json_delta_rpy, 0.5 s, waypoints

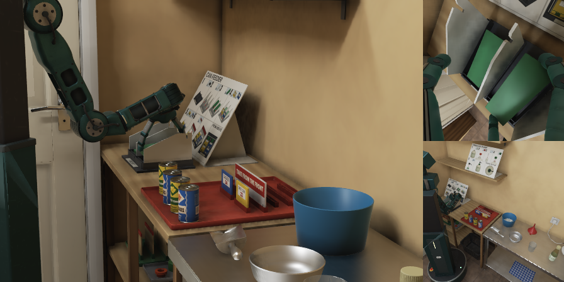R 537 -61 96, 37 37 -85, -51 -69 -52, 148, tips 0 -81 153, 72 42 151, -72 42 152. Base. Camera -1314 -1400 587, 83 51 -22, 52 -85 1

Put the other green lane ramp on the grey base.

{"arm": {"position": {"x": -1.0, "y": -1.5, "z": -10.3}, "rotation": {"roll": -0.4, "pitch": -1.1, "yaw": 0.4}, "grip": 0.91, "thumb": {"thumb_x": 0.0, "thumb_y": 0.2, "thumb_z": 0.4}, "index": {"index_x": -23.7, "index_y": -13.8, "index_z": 6.0}, "middle": {"middle_x": 25.3, "middle_y": -15.2, "middle_z": 5.1}}, "base": {"forward": -0.3, "left": 0.0, "turn_left": 0.0}}
